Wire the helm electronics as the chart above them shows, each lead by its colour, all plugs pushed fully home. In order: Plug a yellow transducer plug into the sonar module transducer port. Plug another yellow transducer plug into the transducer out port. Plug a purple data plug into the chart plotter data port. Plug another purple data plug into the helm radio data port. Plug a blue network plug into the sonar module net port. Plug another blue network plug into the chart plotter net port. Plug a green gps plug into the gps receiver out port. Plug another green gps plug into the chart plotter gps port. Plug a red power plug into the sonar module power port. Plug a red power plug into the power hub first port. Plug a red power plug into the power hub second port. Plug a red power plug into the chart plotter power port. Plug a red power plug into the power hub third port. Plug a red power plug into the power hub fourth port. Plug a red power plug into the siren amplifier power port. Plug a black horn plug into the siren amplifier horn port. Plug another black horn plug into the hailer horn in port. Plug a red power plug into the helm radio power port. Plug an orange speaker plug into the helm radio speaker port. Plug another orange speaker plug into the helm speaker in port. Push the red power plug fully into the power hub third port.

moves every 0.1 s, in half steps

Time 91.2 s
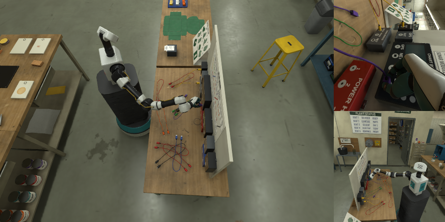C562 R556840442574567497509494599003t516533624i516558626m507545563r490543555l478542550e445822436

hold
hold
hold
R500496500
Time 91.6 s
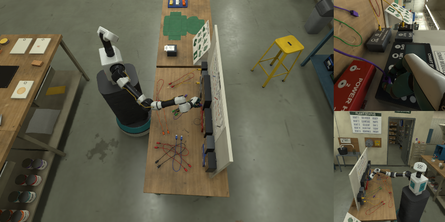C562 R556840442574567497509494599003t516533624i516558625m507545563r490543555l478542550e445822436

R502494496496496501500
R505494493491492502500
R509494495
R510496497496498501500
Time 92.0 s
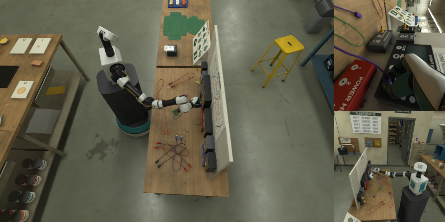C562 R557840441573568498504498600003t517533624i516558625m507545563r490543555l478542550e448820438

R512496496
R513496494
R516496495
R519496495
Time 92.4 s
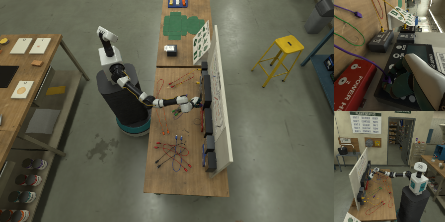C562 R558839441573568498504498600003t517533624i516558626m507545563r490543555l478542550e450819440

R517496496
R516494495
R518496493
R521496494500502497500
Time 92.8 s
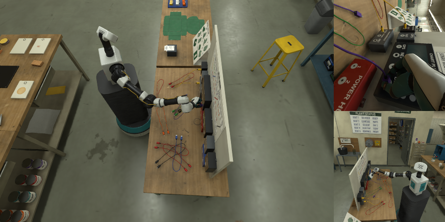C562 R558839441573569499504498600003t519534623i516559626m507545563r490543555l478542550e452818442

R522496492
R525496493
R503500503499500498500
R500500503499502498500t499530486i507463480
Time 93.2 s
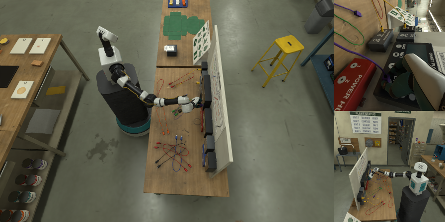C562 R559839441573569499503498600002t520535623i515560626m507545563r490543555l478542550e453817443

hold
hold
hold
hold
R500498503500500500500
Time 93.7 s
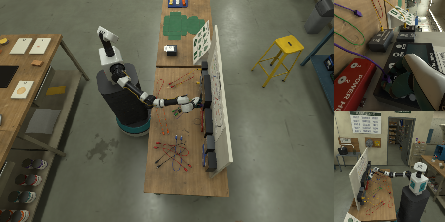C562 R559839441573569499504498600002t520535623i516560626m507545563r490543555l478542550e451818441

hold
hold
hold
R497496503
hold
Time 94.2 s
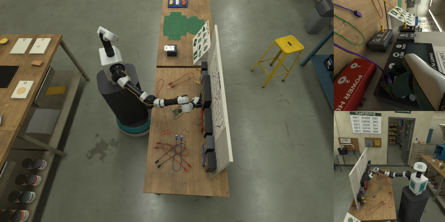C562 R559839441573569499504498600002t520535623i516560626m507545563r490543555l478542550e451818441

Rt501532485
hold
R497496503
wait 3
Rt501530485i507466482
R498496501t500515495i503482494
R502498499500502497500t500499500i500501500
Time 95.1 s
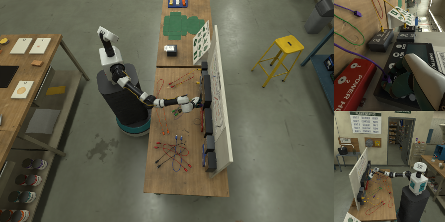C562 R559839441573569499504498600003t520534623i515560626m507545563r490543555l478542550e451818441

Rt500498500i500502500
Rt500496500i500504499
Rt498489500i499510499m500499503r500498502l500498502
Rt496489501i499510499m500500504r500499504l500499503
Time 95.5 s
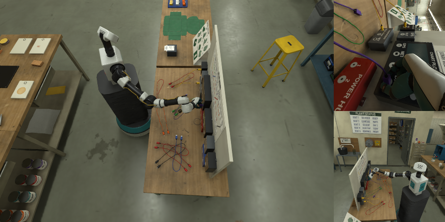C562 R559840440573568498504498600014t519527623i515568625m507544564r490542557l478541551e451819441

Rt496493501i499507500m500498506r500498507l501498506
Rt497498501i500501500m500499507r500499506l501498505
Rm499500506r500499503l500500502
Rt499501500m499501505r500500502l500499503
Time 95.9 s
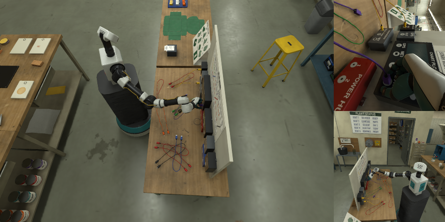C562 R559839440573568498505498600020t516523625i515572625m506543572r490541563l478540556e451819441

Ri500499500m500500502r500500502l500500502
Rm500500502
Rr500500502l501500502
Ri500499500
R490484503
R481470502
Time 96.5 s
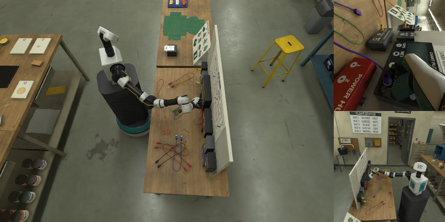C562 R559839440573568498504498600019t515523624i515571625m506543574r490541566l479539560e450819440

R468460511498498501500
R457460527497496503500
R446474554497490505500
R437498581495486509500
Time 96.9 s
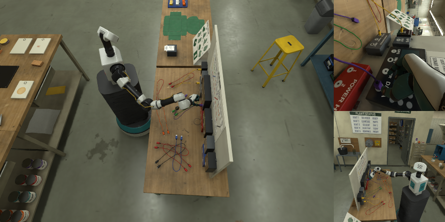C562 R552832445572569499502500600019t515523624i515571625m506543574r490541566l479539560e444820434

R431526599494484512500
R432548603497484512500
R431564599500484513500
R433570592502486512500
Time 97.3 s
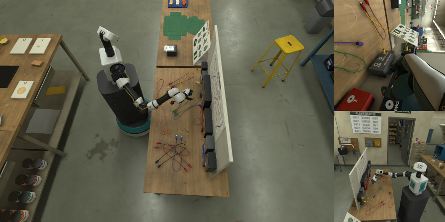C562 R538841465566575504491502600019t515523624i515571625m506543574r490541566l479539560e436828432

R442562578502488509500
R455546559503492507500
R473526534
R487510516
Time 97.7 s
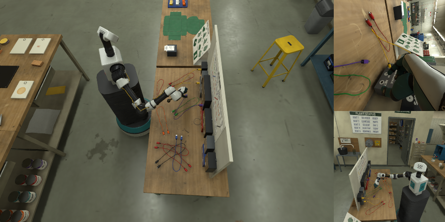C562 R529851477562578509485500599019t515523624i515571625m506543574r490541566l479539560e431835433

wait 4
R498496501
hold
hold
R498496501
B499499501
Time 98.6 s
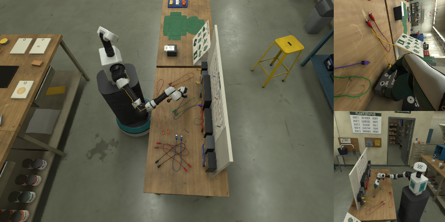C562 R529852478562578509485500599019t515523624i515571625m506543574r490541566l479539560e431835433

B497496503
B495492507
B492488511
B489484515
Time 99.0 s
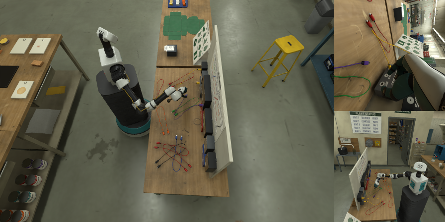C562 R529852478562578510484500599019t515523624i515571625m506543574r490541566l479539560e432835431

B486480518
B484477521
B481474523
B479470527
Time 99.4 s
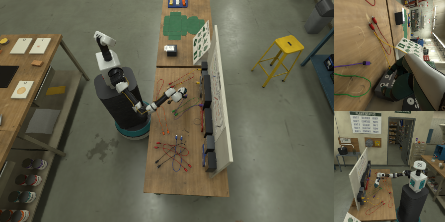C562 R528852476561578513479500598019t515523624i515571625m506543574r490541566l479539560e434835424

B478467529
B476465532
B475463533
B474461535
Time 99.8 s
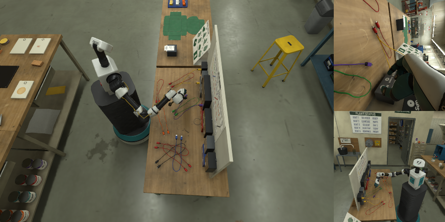C562 R527852474559578519469500595019t515523624i515571625m506543574r490541566l479539560e438835414

B473459536
B472459536
B472458537
B472459537
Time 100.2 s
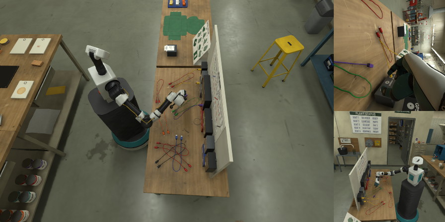C562 R527852471557578525460500592019t515523624i515571625m506543574r490541566l479539560e444835402

B473460536
B473460535
B474461535
B475463533
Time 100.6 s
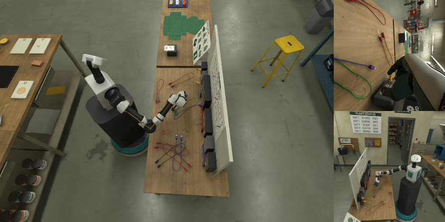C562 R526852468554578531451500587019t515523624i515571625m506543574r490541566l479539560e451835392

B477465531
B478467529
B480471527
B482474524
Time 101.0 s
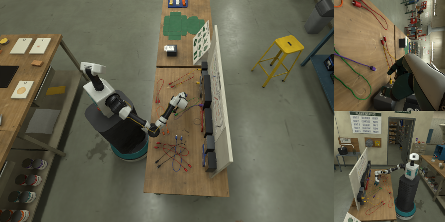C562 R526852466552578535444500583019t515523624i515571625m506543574r490541566l479539560e457835383

B484477520
B486481517
B489485514
B492488511
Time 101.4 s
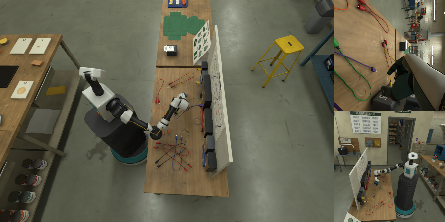C562 R526852464550578538439500579019t515523624i515571625m506543574r490541566l479539560e462835379

B495492507
hold
hold
hold
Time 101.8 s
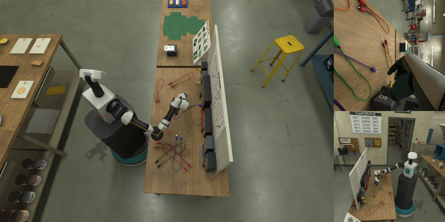C562 R526852464549578539438500579019t515523624i515571625m506543574r490541566l479539560e463835377

hold
hold
hold
hold
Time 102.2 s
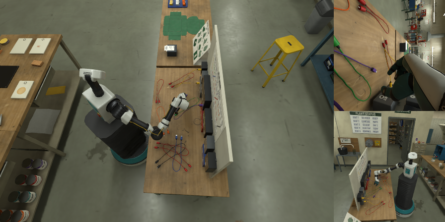C562 R526852464549578539438500579019t515523624i515571625m506543574r490541566l479539560e463835377

hold
hold
R503516536498492504500
R506538572493482508500
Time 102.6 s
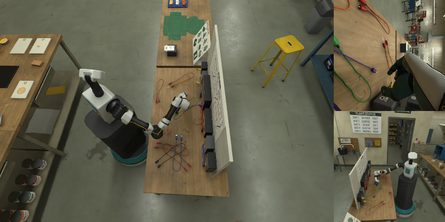C562 R527855468547579540436499577019t515523624i515571625m506543574r490541566l479539560e463836381

R507550602490474510500
R507550607487474513500
R502542596488476510500
R498532574489482506500
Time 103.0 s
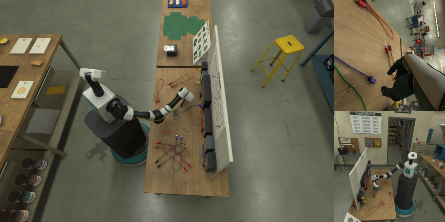C562 R528864486534585540425499566019t515523624i515571625m506543574r490541566l479539560e464838415

R497516541493490503500
hold
hold
R497496500
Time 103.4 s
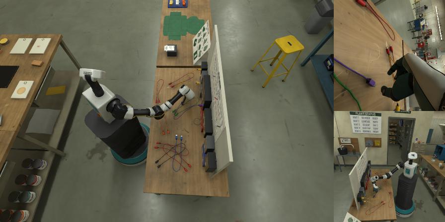C562 R528867491531587539422500562019t515523624i515571625m506543574r490541566l479539560e465835424

hold
R498502504505498496500
R501518504514498489500
R503536507525498480500
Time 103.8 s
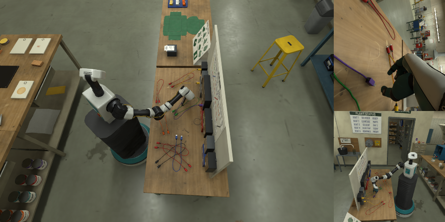C562 R528869492533584543421500562019t515523624i515571625m506543574r490541566l479539560e464836423

R506548511531498475500
R507550512533496474500
R506546508527498479500
R504538505517498486500
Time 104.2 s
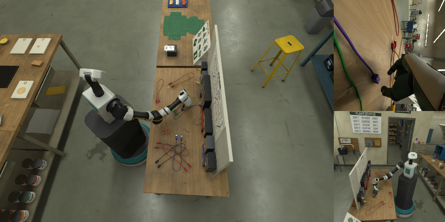C562 R531879495545566560420500560019t515523624i515571625m506543574r490541566l479539560e460842416

R500530503
R497526503503500497500
R496524501
R496522498
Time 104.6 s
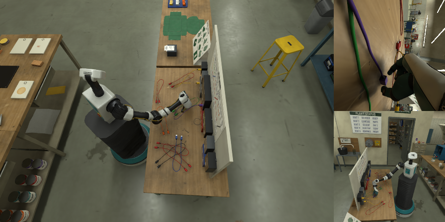C562 R531885495546564561420500560019t515523624i515571625m506543574r490541566l479539560e460843416

R497514500
R497506500
R497502500
hold
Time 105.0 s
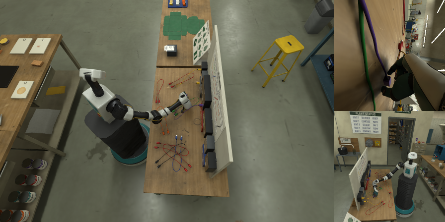C562 R531887495546564561420500560018t515523624i515571625m506543574r490541566l479539560e460843417

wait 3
Ri500499500
hold
Rt501500500
hold
hold
Rt501505500i500494500
R497496500
Ri500494500
Rt500505500i500494500
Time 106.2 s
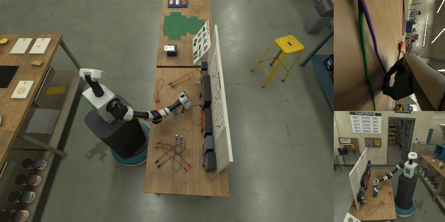C562 R531887495546564561420500560012t515527624i515566626m506543574r490541566l479539560e460843417

Ri500494500
Rt500504500i501493500
Rt500504500i501493500
R497496500t500505500i501492499
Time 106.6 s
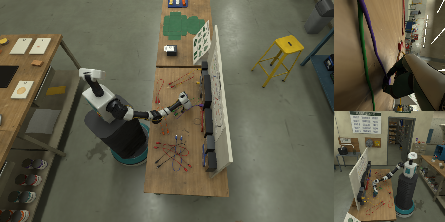C562 R531887495546564561420500560006t515531625i515561627m506543574r490541566l479539560e460843417

Rt501506498i502491497
Rt502519493i504478491m500500497r500500498l500500498
Rt504530486i506469484r500500497
Rt504536483i507465481m500500497l501500497
